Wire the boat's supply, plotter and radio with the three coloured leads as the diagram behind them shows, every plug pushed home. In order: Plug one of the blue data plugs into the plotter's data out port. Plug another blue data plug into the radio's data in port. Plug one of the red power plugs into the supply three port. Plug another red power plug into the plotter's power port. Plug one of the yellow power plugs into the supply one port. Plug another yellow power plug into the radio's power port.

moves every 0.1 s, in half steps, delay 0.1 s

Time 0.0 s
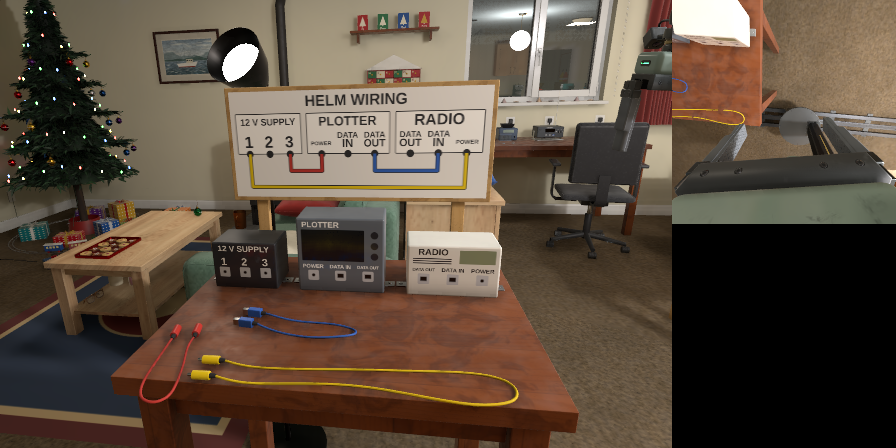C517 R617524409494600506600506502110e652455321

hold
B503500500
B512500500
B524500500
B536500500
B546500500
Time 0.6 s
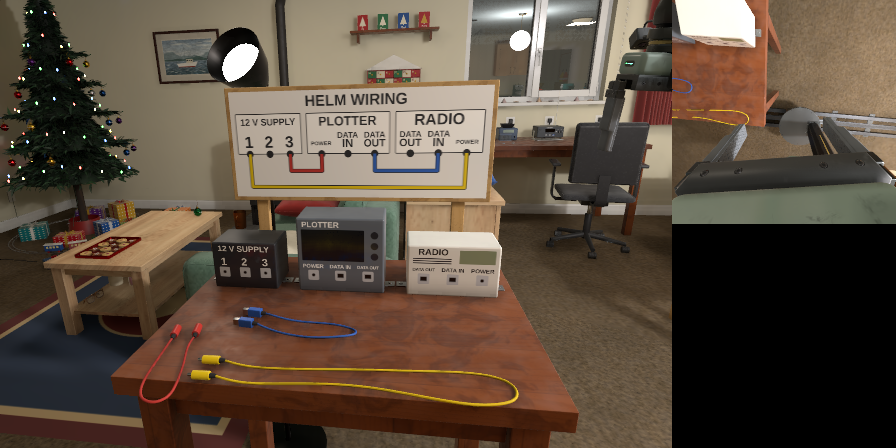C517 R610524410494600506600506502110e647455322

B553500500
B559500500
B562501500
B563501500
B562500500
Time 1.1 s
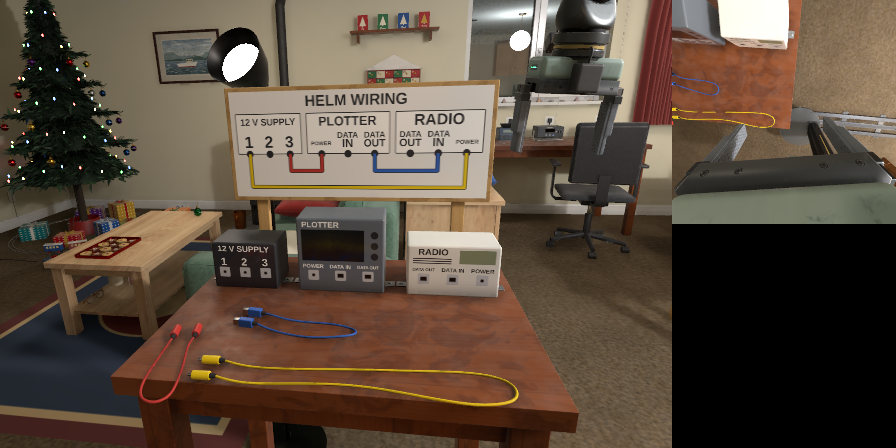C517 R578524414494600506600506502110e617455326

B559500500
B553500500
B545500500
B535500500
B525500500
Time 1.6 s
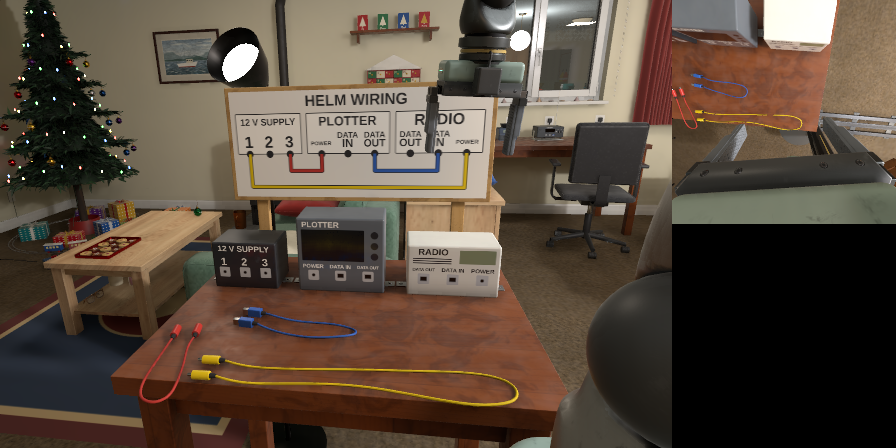C517 R549524419494600506600506502110e586455331

B514500500
hold
hold
hold
hold
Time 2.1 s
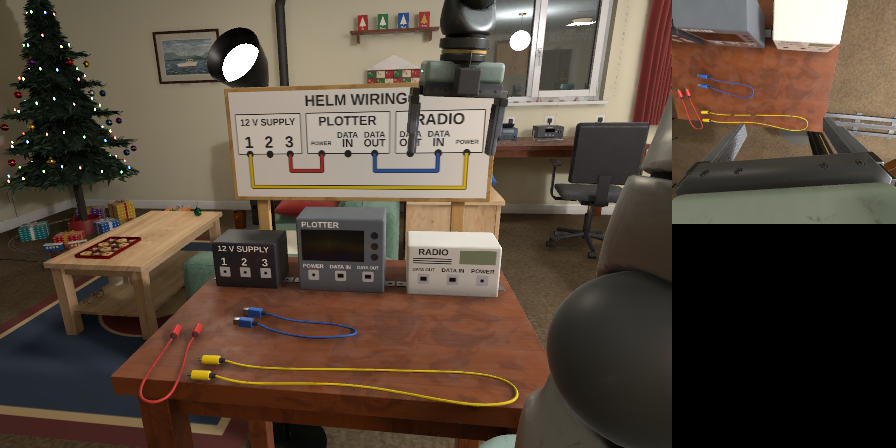C517 R544524419494600506600506502110e579455332

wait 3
R500498500500502500500
R497496499500506500500
R493494497501510502500e502500496
R492492496503512501500
R492490496503516501500e500498493
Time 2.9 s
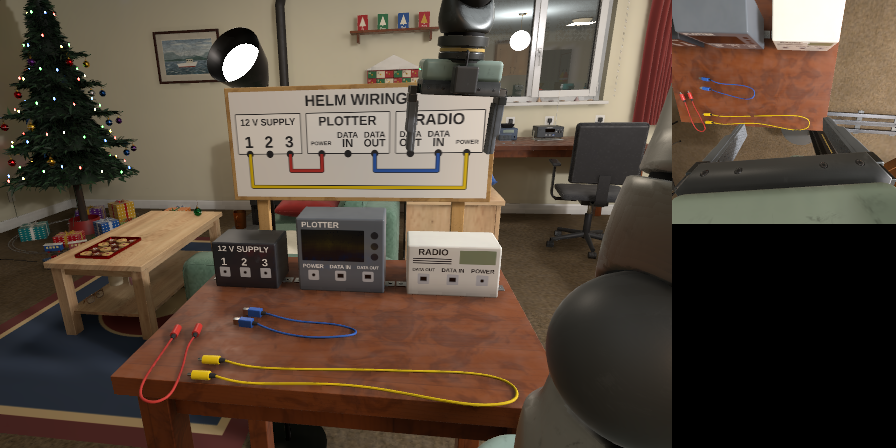C517 R543524419494600507600506497110e579454331

R488486496501520502500e504500495
R488484496502524503500e502500492
R483482492504528502500e498498487
R482480490504532502500e498498487
R482480490503536505500e497498485
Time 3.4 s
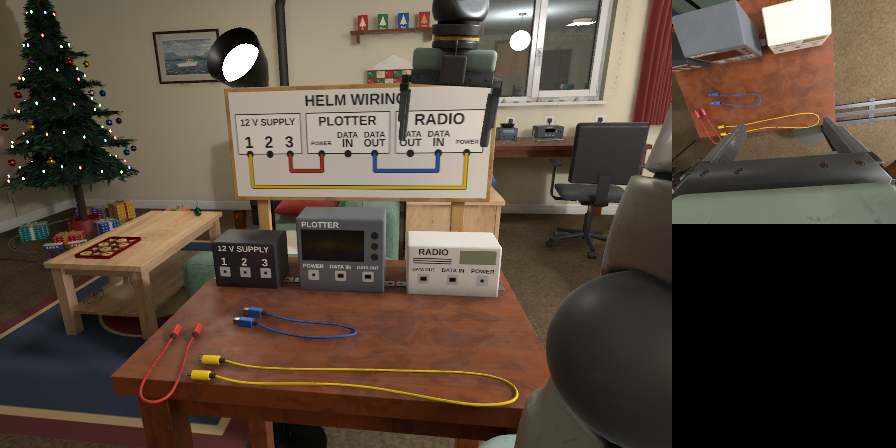C517 R539520418494599511597508477110e578454328

R479478490504538507500e496496483
R475476488504540507500e496496483
R474474486504544507500e495496482
R473474484504546507500e494498480
R472474483505548508500e494498480
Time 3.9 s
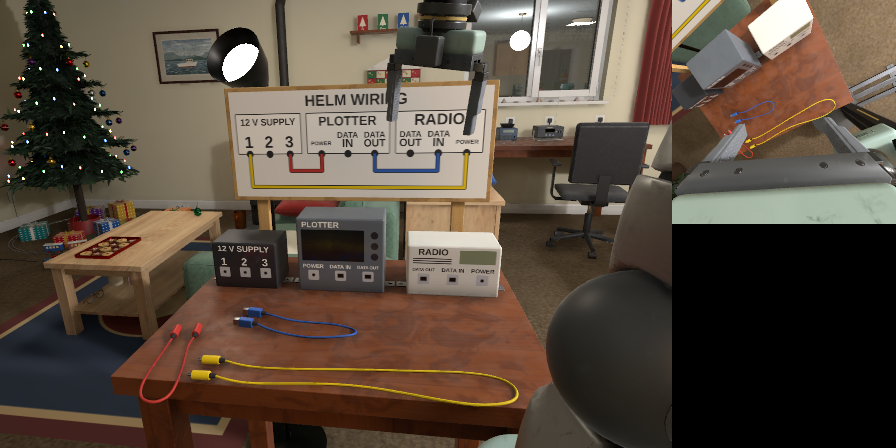C517 R533513415494598518580515442110e577453323

R471474481505550508500e493496478
R470474479505552511500
R467474479506554513500
R467474479506554513500
R466476477506554513500e485496477
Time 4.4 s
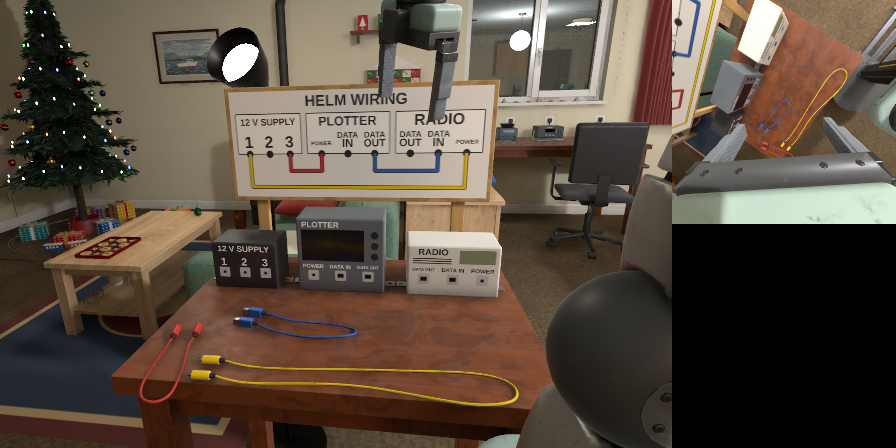C517 R525506409495596526541525413110e576452317

R465480475507556514500e484496475
R464482474505556516500e485496477
R464482474507556517500e484498479
R464484474507556517500e484498479
R464486471507554517500e484498479
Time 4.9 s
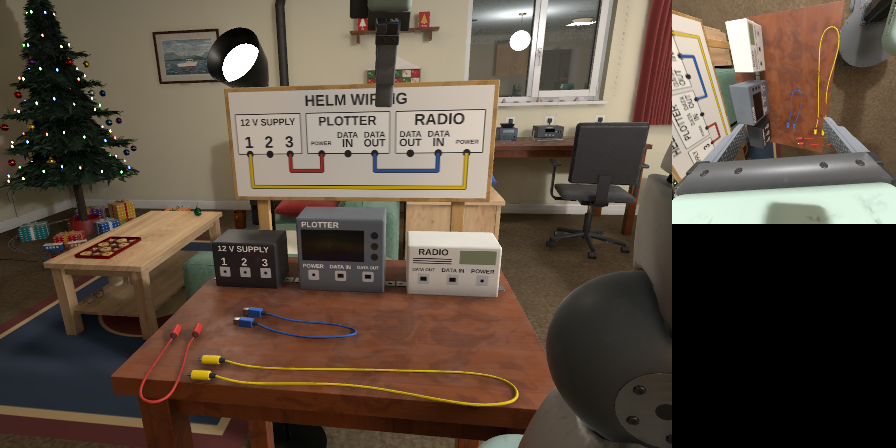C517 R515500402498594534487534407110e571451311

R464488474507554517500e482498480
R464492474508552519500e482498480
R464494474508550519500e483498482
R466494474508550519500e485498484
R466496474506548520500e483500485
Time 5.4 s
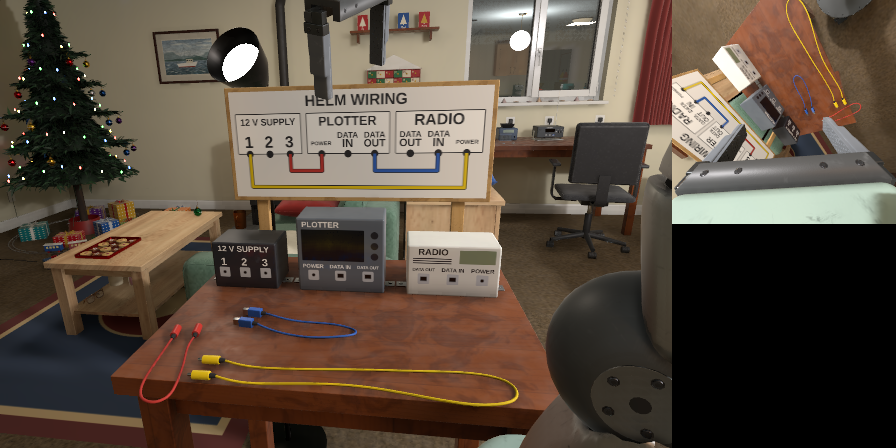C517 R505497395501591541437533429110e567451306

R469500475506546520500e483500485
R470502476508544519500e484500487
R470502476507540517500e485498488
R471504478507538517500e485500488
R475504480507536517500e486500490
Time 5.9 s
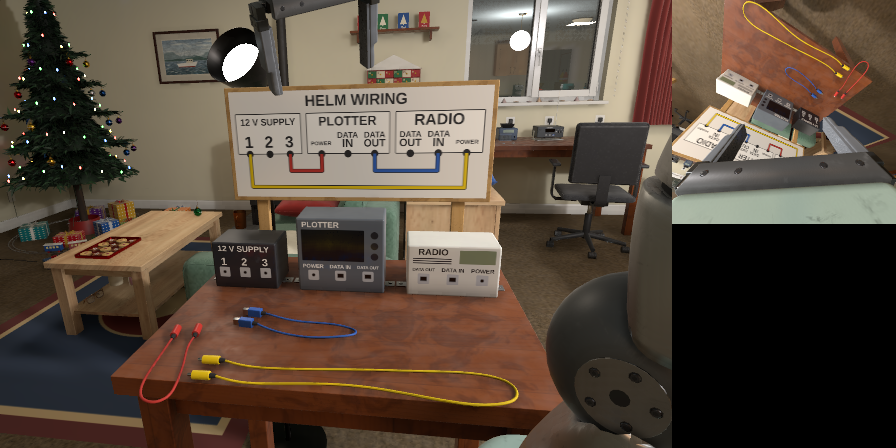C517 R496496388504588546409522466110e562450302

R478504481505532516500e487500492
R479506483504528514500e488500493
R481506486504526514500e488500493
R484506487503524512500e489500495
R485504488502520511500e491500497
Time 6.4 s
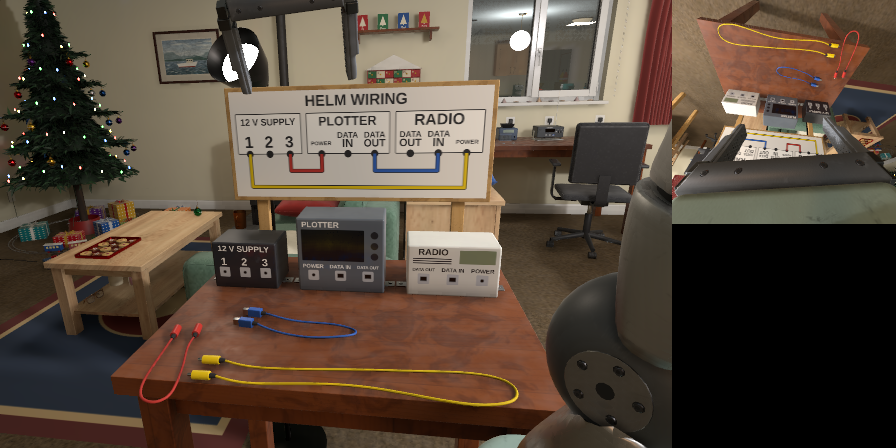C517 R489498383506586550400509497110e558450299

R487504492503516508500e492500496
R490504492503514508500
R493504493502512506500
R495502496501506504500
R497500499501504502500
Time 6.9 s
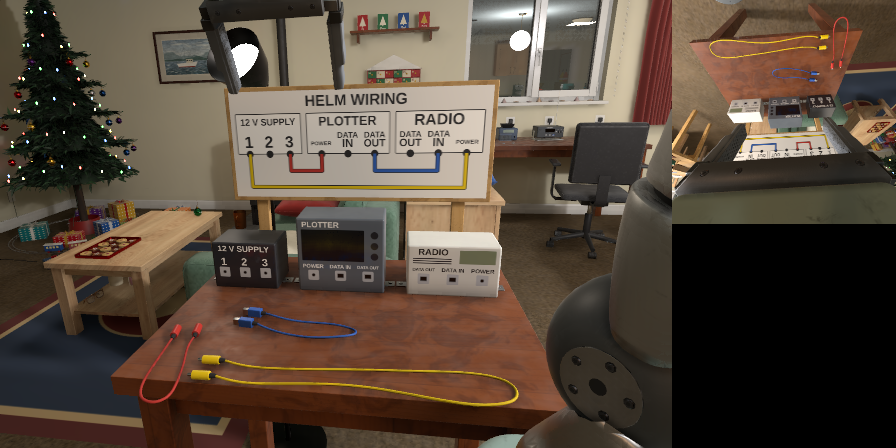C517 R486499380507586551401501513110e556450299

hold
hold
hold
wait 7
R500504500
R500512500e499512496
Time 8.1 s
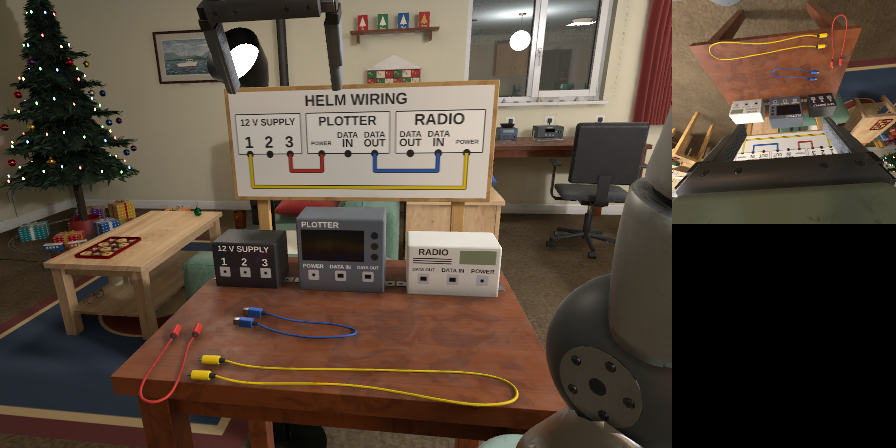C517 R486499380508586551401500515110e556450299

R500522500e499526496
R499532498e502536499
R500544500e502540499
R500554500e502542499
R500550500e502542499
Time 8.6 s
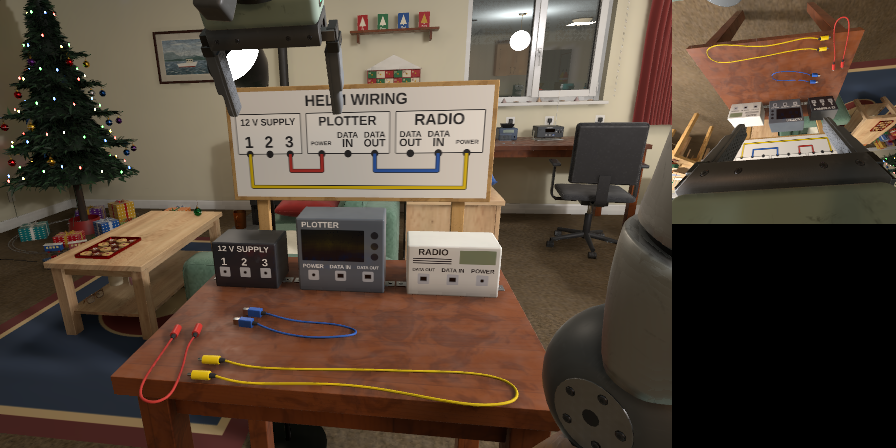C517 R486507380508586551401500514110e556458298

R500542500e500540500
R500536500e502540499
R500540500e502540499
R500538500e502540499
R500538500e500540500
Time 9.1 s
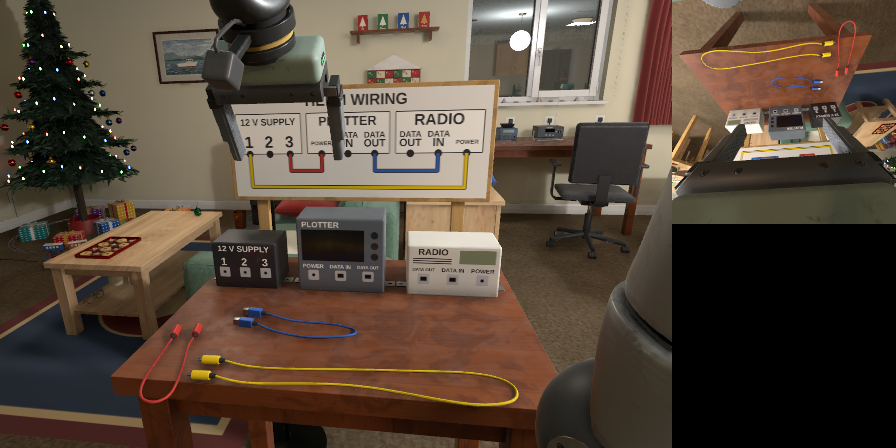C517 R486519380508586551401500515110e556469298

R500542500e500540500
R500540500e500540500
R500538500e500540500
R500538500e502540499
R500540500e502540499
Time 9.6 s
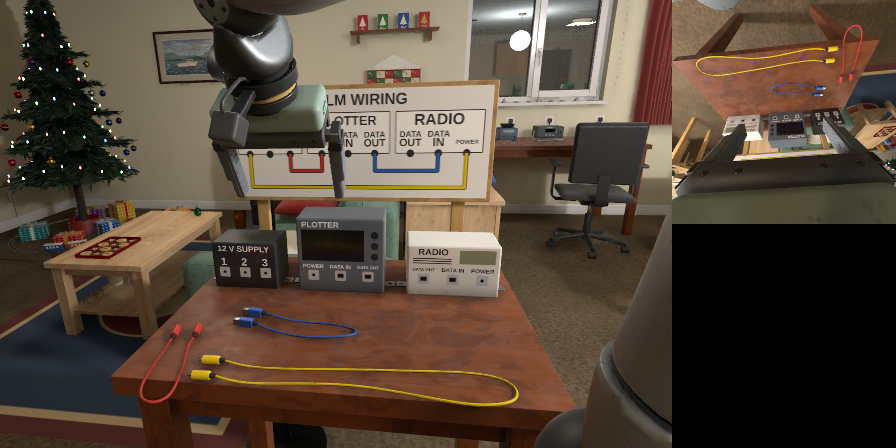C517 R486530380508586551401500515110e556480298

R500536500e502540499
R500526500e500540500
R500512500e500524500
hold
hold
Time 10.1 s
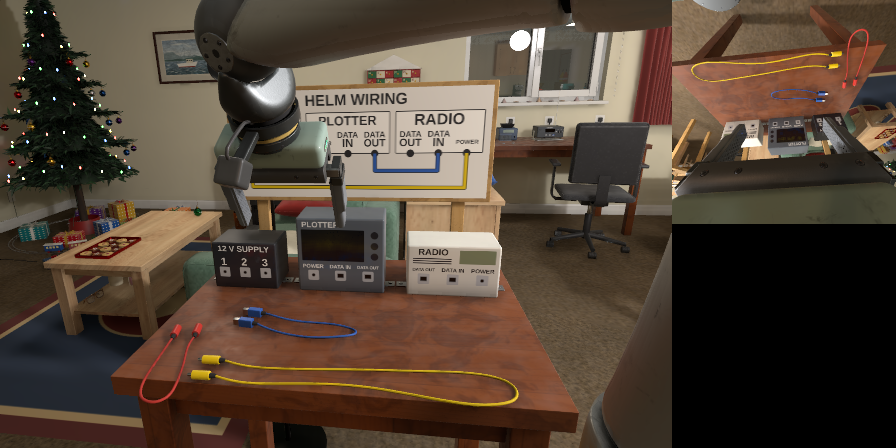C517 R486538380508586551401500515110e556490298

hold
hold
R499504503500498500492
R491518515498486497500
R481534529497474492478
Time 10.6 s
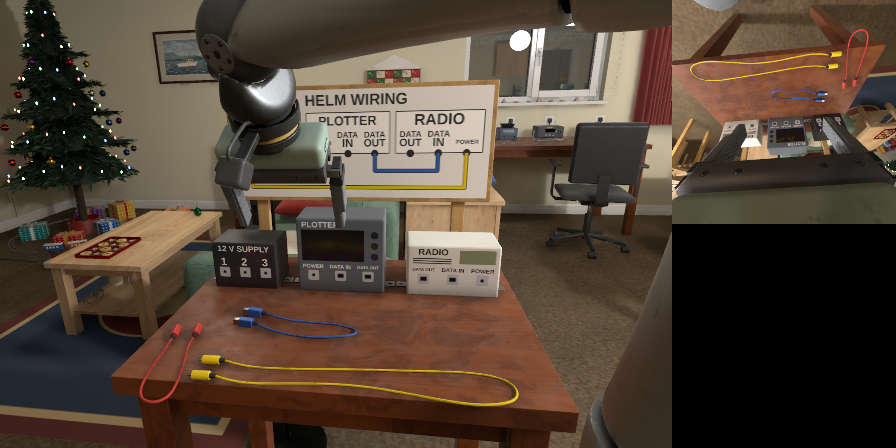C517 R486539381507586551401500512102e556490299

R469550547500462488500
R462562559500450486486
R461570564500444486500
R461570564502444484485
R459568565505446485500
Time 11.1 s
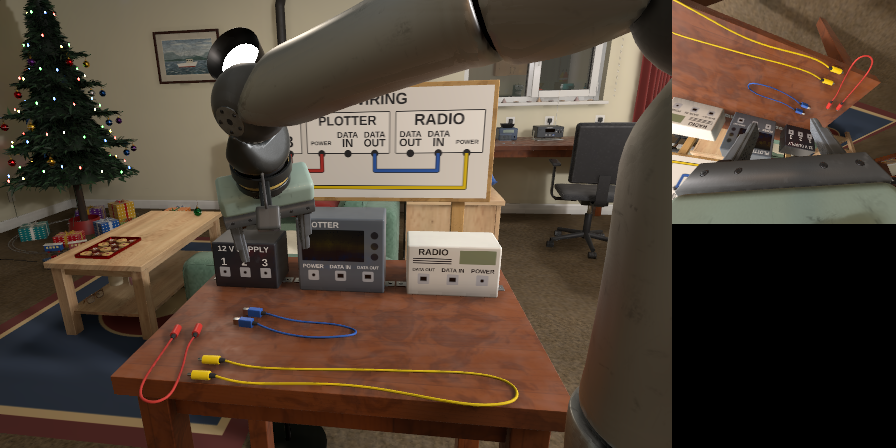C517 R476555395496586551406513470061e550489310

R458568563507446486486
R460568562507444486500
R458570563508444487485
R459568565511444488500
R459566565512446490491
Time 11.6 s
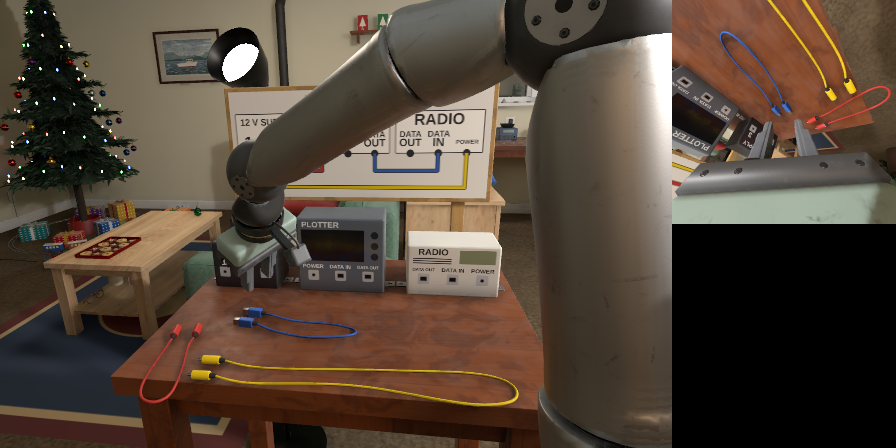C517 R465575413481585550437529428030e540490327

R458566563513448491500
R462564559513452494500
R469552547511462495500
R478538536508476497500
R485524522504486499500
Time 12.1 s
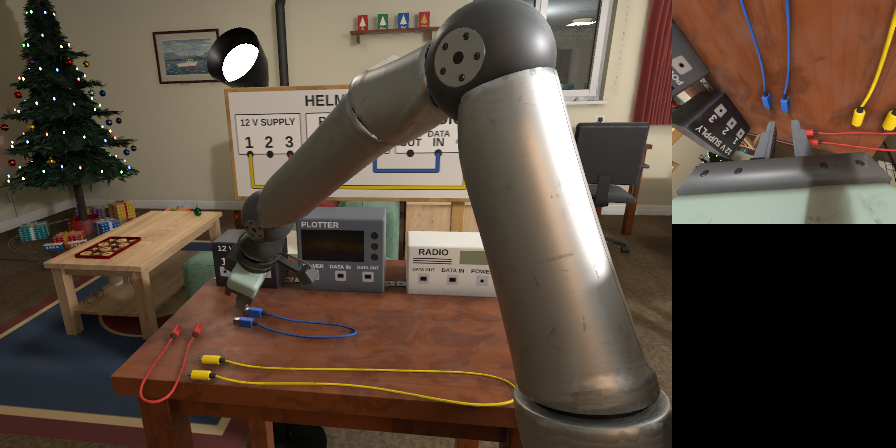C517 R455591429467581548474541412021e532496347

R493512512503492501500
R498504504
hold
hold
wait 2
R499520503
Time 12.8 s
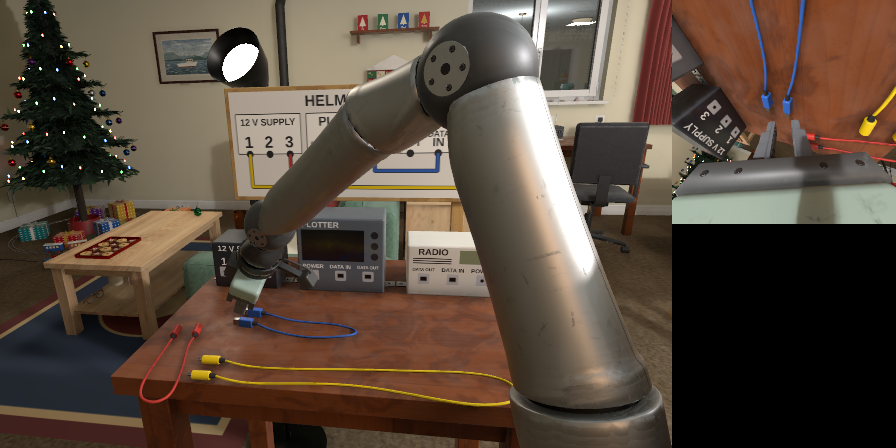C517 R454594431464581547479542412021e531498351

R501542504
R499546503
R498534501
R499520503
R502506506
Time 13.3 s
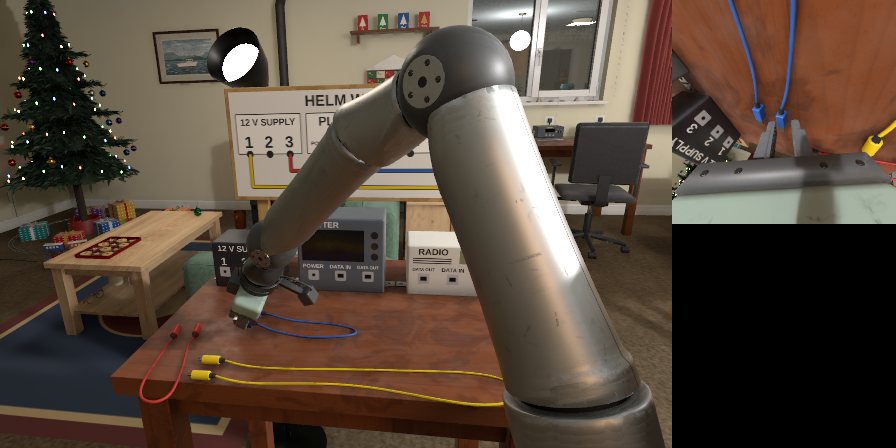C517 R454602432464581547479542412021e526500354

R503504508
R503504508
R502504506
R501504504
R501506504
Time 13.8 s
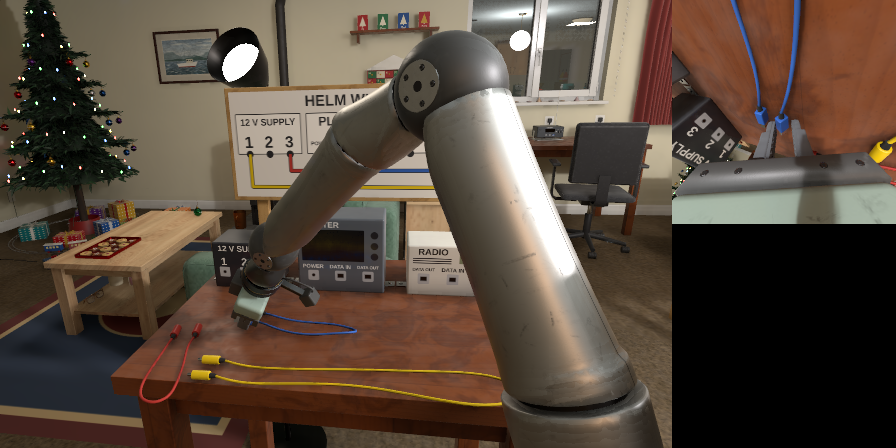C517 R454603434464580548479543412021e526501355

R501506504
R501504502
hold
hold
R501502502500502500479
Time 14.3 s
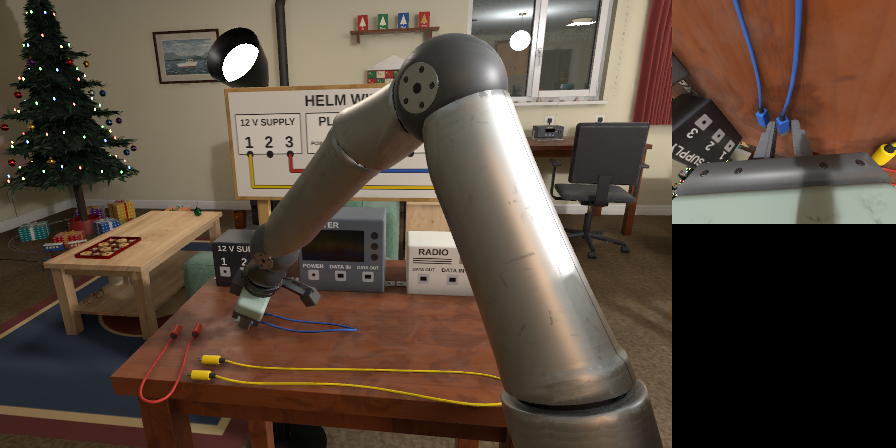C517 R454603434464581547479542412021e526501356

hold
R501504502499500498500
hold
hold
hold
R509480503498506501500e518494498
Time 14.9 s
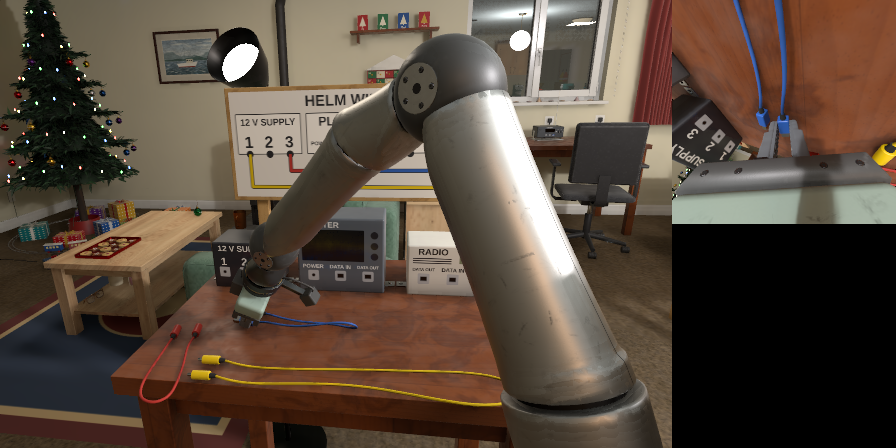C517 R454603434465581547479542412015e526501356

R522456505497512502500
R540438510494522502500
R554436513492532503500
R565458515489542505500
R572482515486550507500
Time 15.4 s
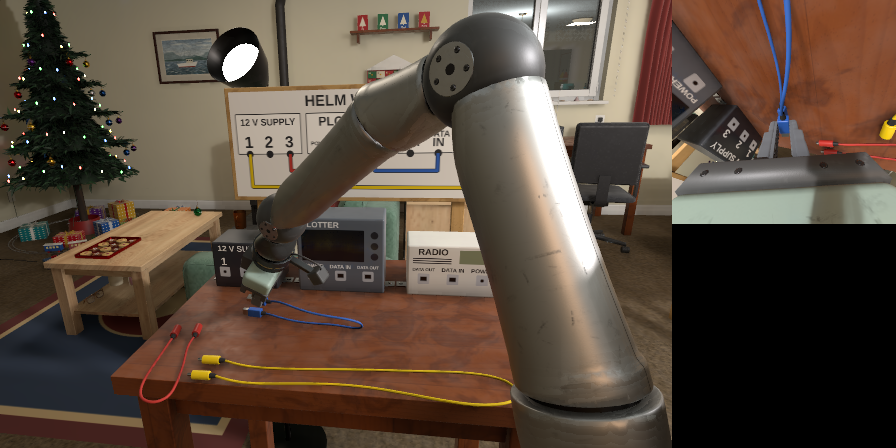C517 R463592436471582549463538415015e533497351

R573496517487554509500
R578498516488554510500
R578500516488554510500
R579500518489554512500
R576500517492554513500
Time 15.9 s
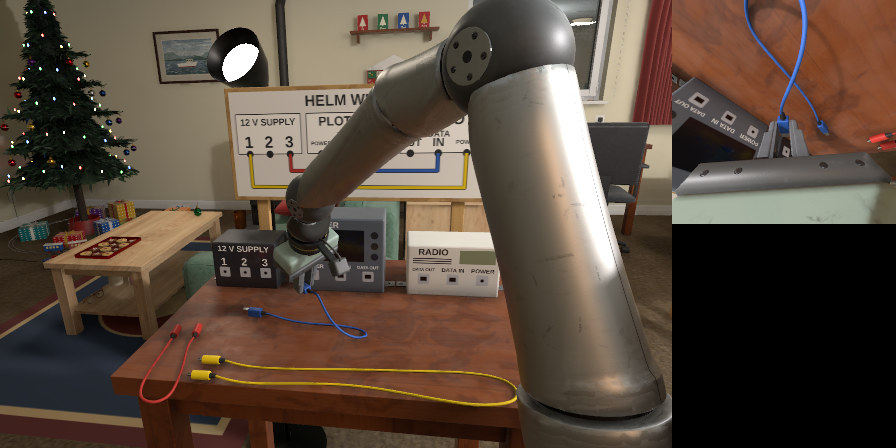C517 R484589441488587549423523441015e536495346

R576500517494554513500
R575500516495554515500
R574500518495554515500
R565510529497550514500
R550520539500542512500e500512533
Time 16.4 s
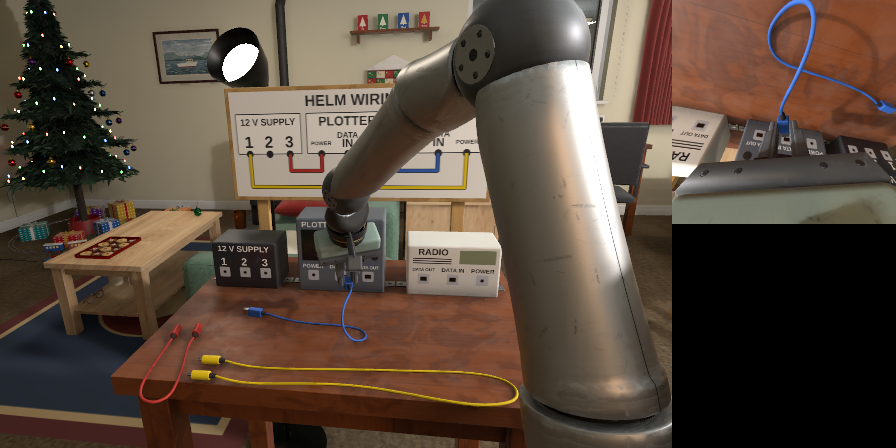C517 R505589445501589546401507488015e538495345

R531528544500528507500e494516542
R515528541501518504500e489518541
R503520529e490514528
R503510515501504502500
R501504504
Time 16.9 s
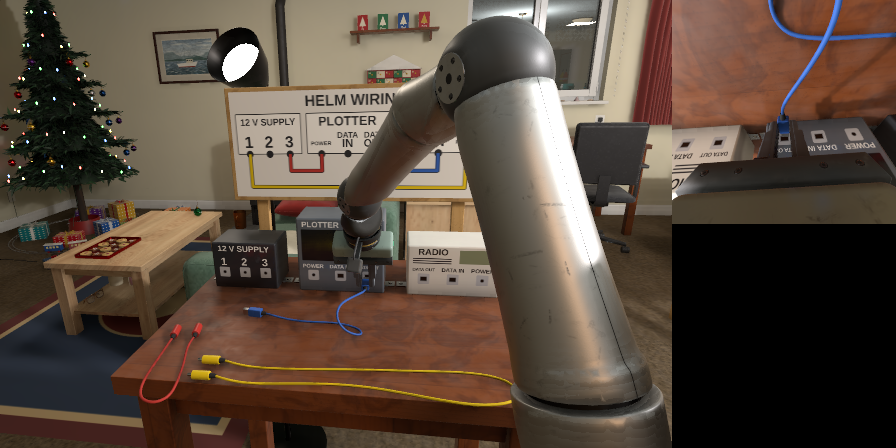C517 R513596455506589545401501513015e536499355

hold
hold
hold
hold
R503500508497500499500
R504500517496502501500
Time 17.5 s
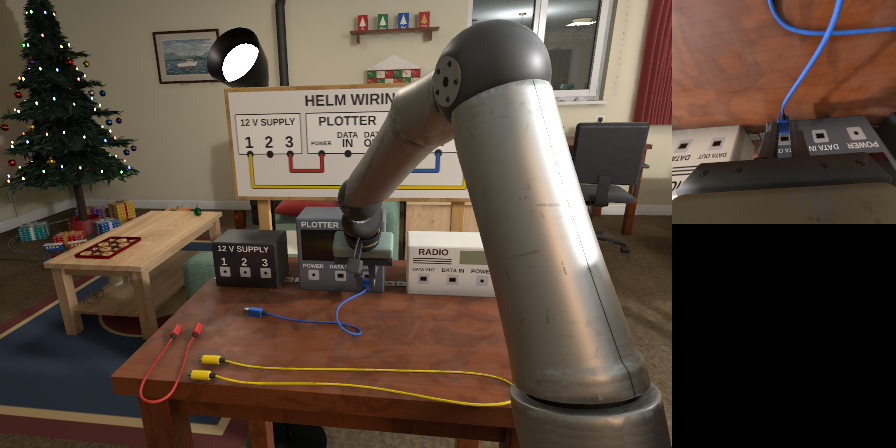C517 R513596456506589545401500514015e536499356

R503500522
R502500521
R503500522
R503502527
R503502534
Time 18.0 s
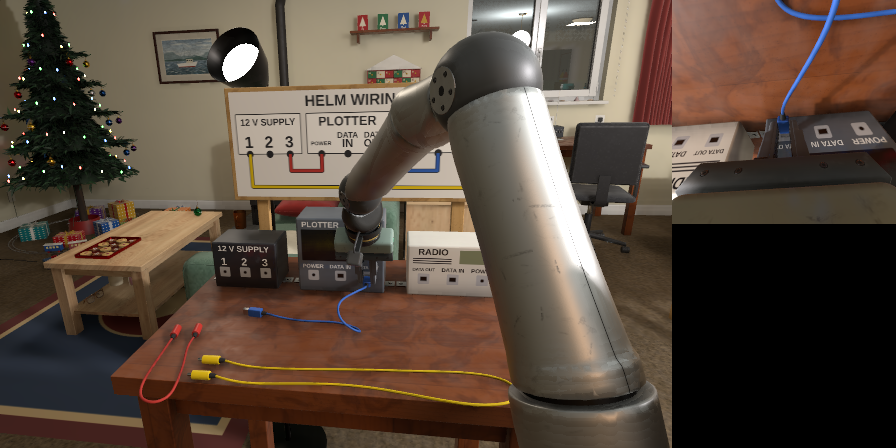C517 R514596460507591541401501515015e536501360

R503502529503498501500
hold
hold
R501500509
R499500503
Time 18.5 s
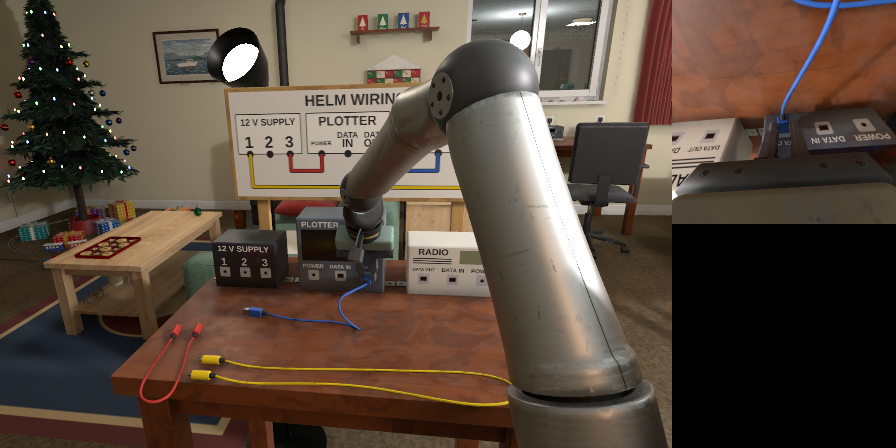C517 R514596462506591540401501514015e536502362

R500498500
R500498500503500501512
hold
hold
hold
R499498498
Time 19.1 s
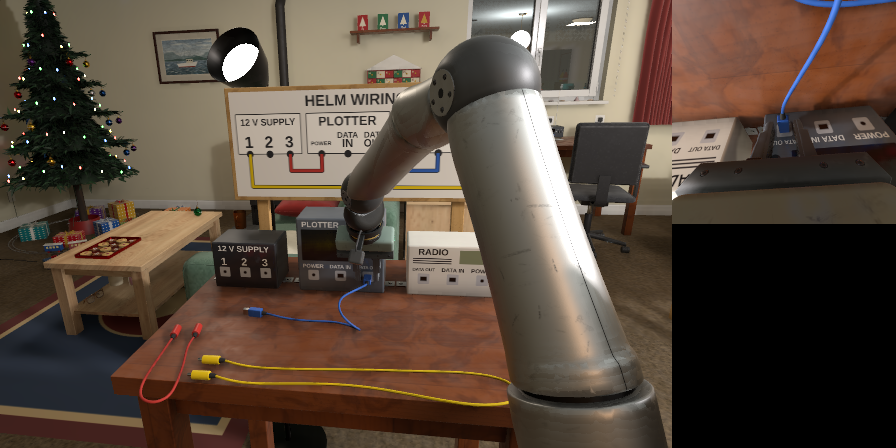C517 R514596462506590543401500514027e536501361

R498480487
R494460476501498497500
R479454468499486496500
R461462466499472491500
R445478471501458487500
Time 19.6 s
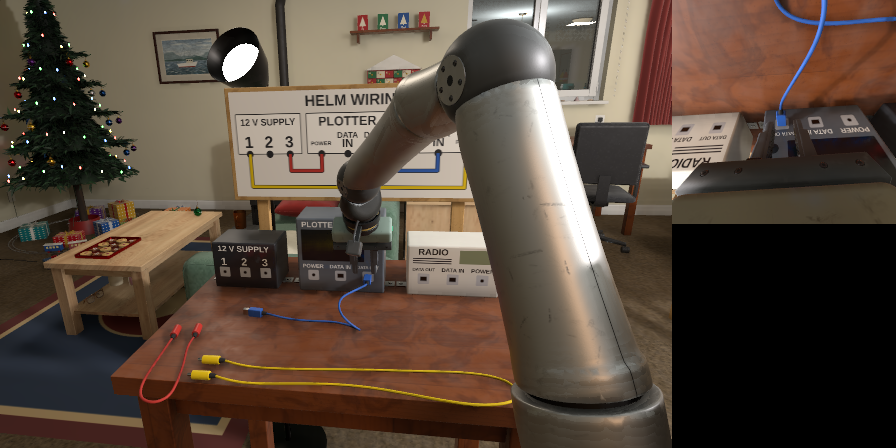C517 R511589457505590543400501509027e537498355

R434494479503448486497
R431502483505446485500
R430500481505446485500
R430500481507446486500
R431500483508446487500
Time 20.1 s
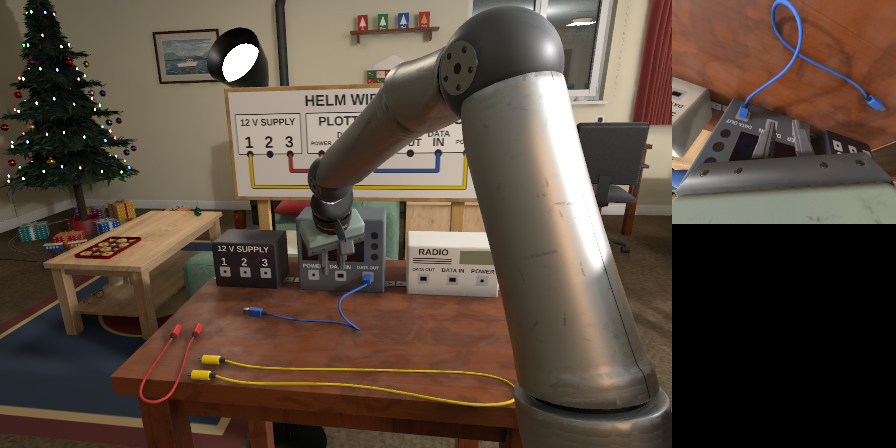C517 R494586451496589546408516463024e536497352

R430500481508446487500
R431500483511446488497
R430500481513446491497
R430500481513446494500
R430508481513450494500e505508518
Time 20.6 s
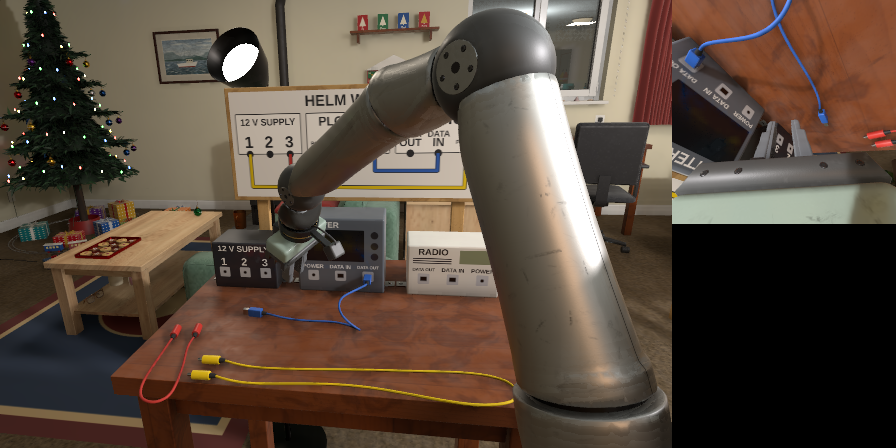C517 R474586446482585549442531425021e535497352

R433518482513454494500
R447528485509464496500
R458532487507474500500
R473524491504484499500
R488512496
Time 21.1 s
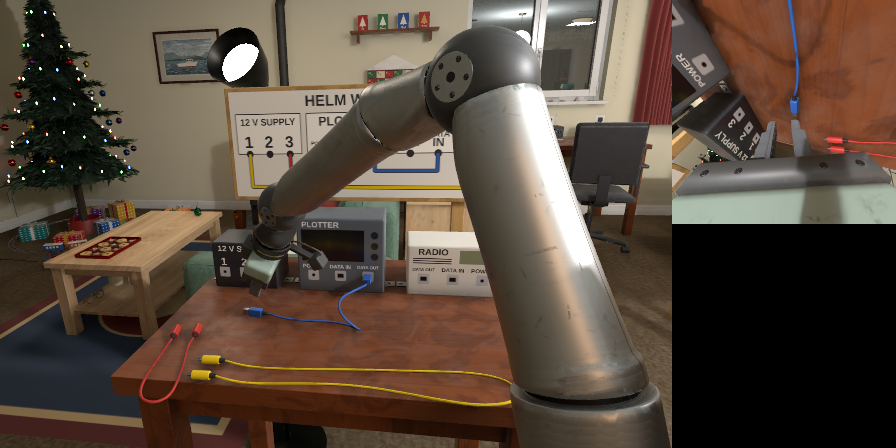C517 R458591442466581548476541412021e534500357

R496504498501498502500
hold
hold
hold
hold
R501522502
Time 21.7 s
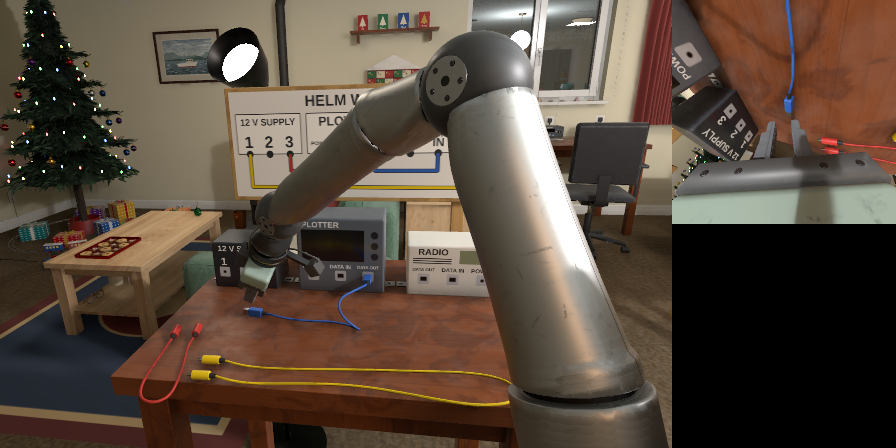C517 R456593441464581547478542412021e533501358

R501544502
R500548500
R500536500
R502520503
R503508505
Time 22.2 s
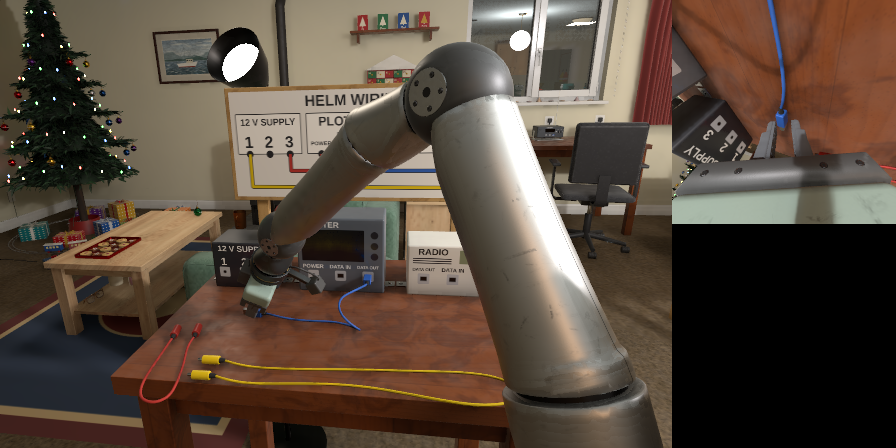C517 R456602441464581547478542412021e529503361

R502504506
R502504506
R502504506
R502504506
R502506506
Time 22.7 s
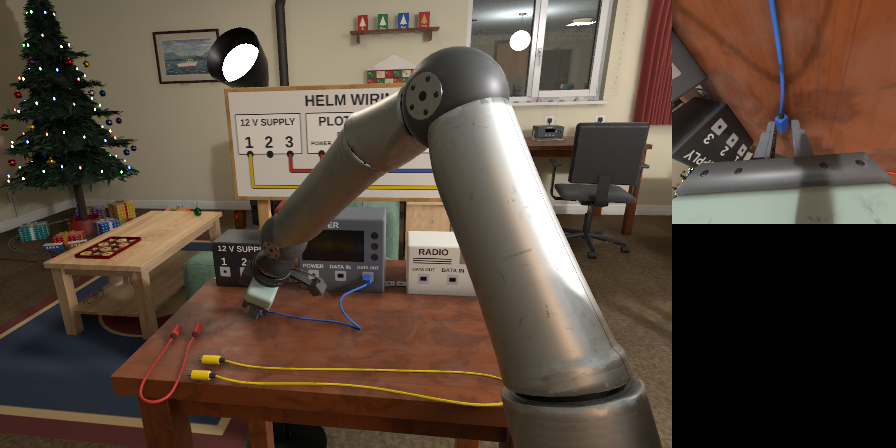C517 R457603443464580548478543412021e529504362

R502504506
hold
R500502500
hold
R500502500499500498479
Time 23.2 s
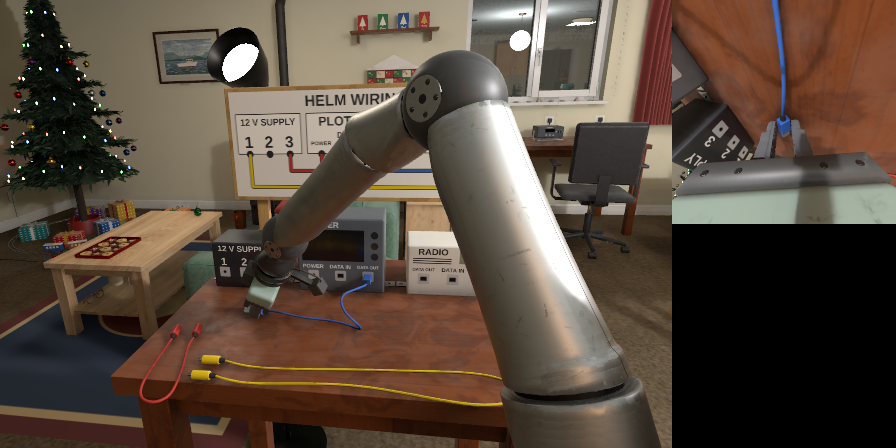C517 R457603444464581547478542412021e529504363

hold
R501502502500500500500
R501500502
hold
hold
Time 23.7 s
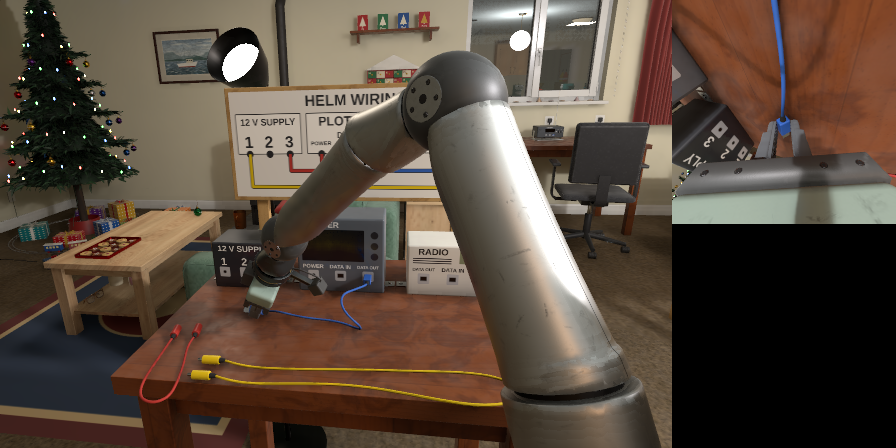C517 R457604444465581547479542412018e530504363

hold
R498502501494500502508
R499502503483500504500
R502500506477500505500
R502500506476500506500
R500500507474500508500
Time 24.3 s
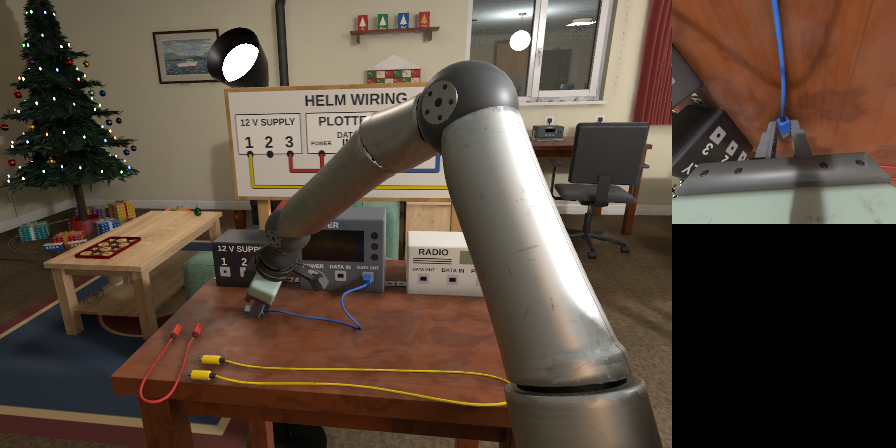C517 R457604445463585538478532408019e535507369

R502500506474500508500
R501502504474498508500
R501502504474498508500
R501502504476500506500
R499506503485500503500
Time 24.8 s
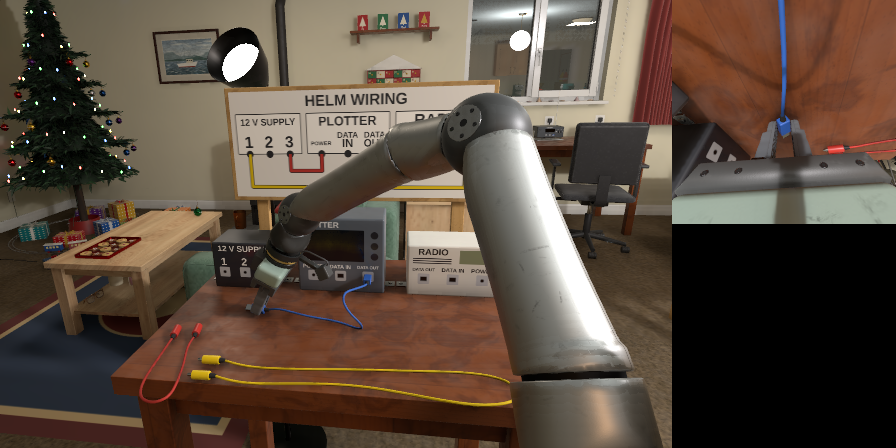C517 R458604446457589516477506403019e544515381

R500510500
R500510500
hold
R500502500502500499497
hold
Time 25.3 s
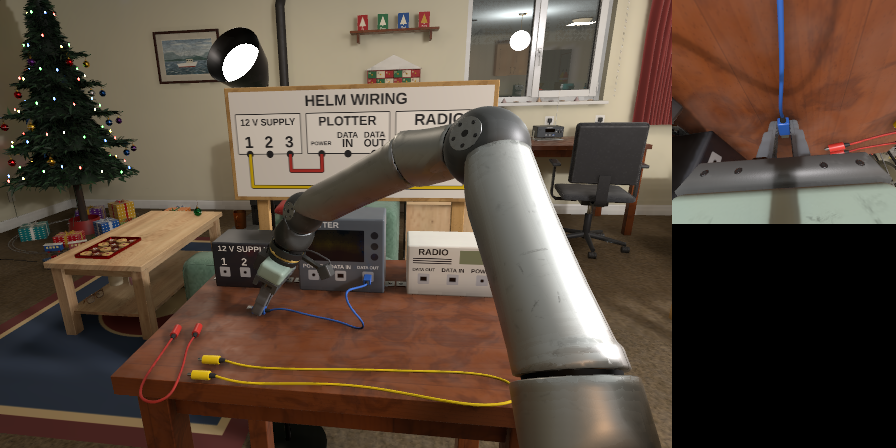C517 R458605446456589510477499403016e545518384

hold
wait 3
R500500500500500500507
hold
hold
hold
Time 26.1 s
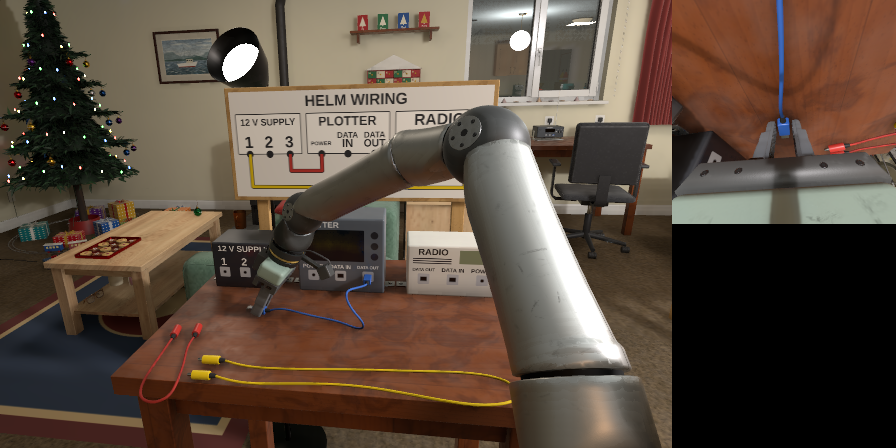C517 R458605446456589511477500403023e545518384

R500498500
R500486500
R500472500
R500468500
R500472500
